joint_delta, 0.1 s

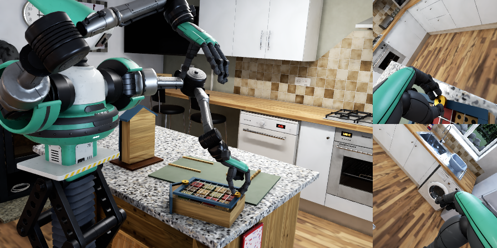R joints 121 22 -78 94 -96 100 -109, 429 7 526, 0 0 -100, 100 0 0, 96, tips 15 -12 123, 21 106 124, 4 106 125, -13 107 122, -28 104 102. L joints 97 58 -124 114 -139 75 -67, 460 296 106, 1 4 -100, -75 -66 -4, 13, tips 15 -32 124, 24 -61 125, 6 -60 124, -10 -40 66, -22 -39 60. Torso joints 405. Base. Camera 797 -815 608, -43 87 -23, 89 45 5

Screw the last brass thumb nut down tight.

R501498500495500500497500 L519579474529443340303502t500500500i500500500m500496502r500499500l500500500 T499 B500500500
